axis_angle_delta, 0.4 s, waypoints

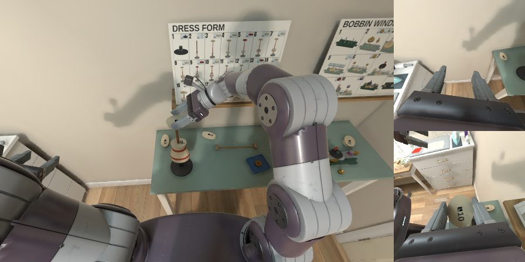R 437 55 359, -5 80 -60, 100 6 -1, 57. L 284 440 370, 83 14 -54, -8 -93 -37, 61. Base. Camera 17 -2 802, 63 -3 -77, -4 -100 0

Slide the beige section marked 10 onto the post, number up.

right position: 0.0 0.3 -0.6; gripper: 5.3
left position: 0.0 0.0 0.0; rotation: 0.96 -0.27 -0.02 0.1
base: 0.0 0.0 0.0
